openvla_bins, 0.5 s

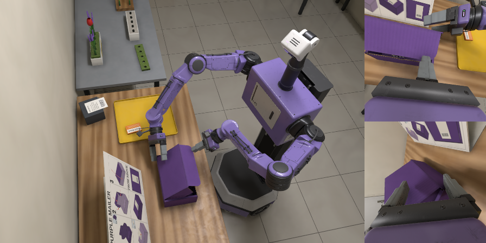R -117 184 1545, 12 99 -10, -57 15 81, 89. L 62 136 1517, -75 48 45, -20 -82 54, 0. Base. Camera 2274, 5 -56 -83

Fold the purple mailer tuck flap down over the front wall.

130 128 130 127 116 130 240 113 139 139 130 135 124 0 128 128 128
